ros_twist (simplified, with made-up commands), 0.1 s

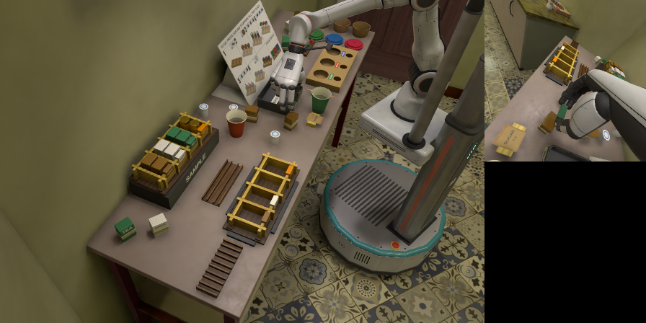R 327 471 134, -6 -4 -100, -37 93 -2, 34, tips 22 38 176, 34 94 178, 8 94 178, -14 61 79, -31 59 72. Base. Camera -486 1440 1188, 50 -44 -75, -65 -76 1

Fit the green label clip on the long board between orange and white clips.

twist: {linear: {x: -0.120, y: 0.204, z: 0.000}, angular: {x: 0.05, y: -0.10, z: 0.04}}
gripper: {position: 0.020}
thumb: {thumb_x: 0.000, thumb_y: 0.000, thumb_z: 0.000}
index: {index_x: 0.000, index_y: 0.000, index_z: 0.000}
middle: {middle_x: 0.000, middle_y: 0.000, middle_z: 0.000}
ring: {ring_x: 0.000, ring_y: 0.000, ring_z: 0.000}
little: {little_x: 0.000, little_y: 0.000, little_z: 0.000}
cmd_vel: {linear: {x: 0.000, y: 0.000}, angular: {z: 0.00}}
